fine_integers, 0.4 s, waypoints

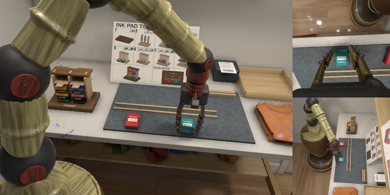R 487 -277 48, 0 0 -100, -34 94 0, 58. Base. Camera -203 -417 662, 74 34 -58, 43 -90 3
48663,-27716,4785,-5353,30906,38,5782,0,0,0

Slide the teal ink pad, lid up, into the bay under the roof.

48714,-27725,3194,-5352,30900,40,3883,46,87,-7
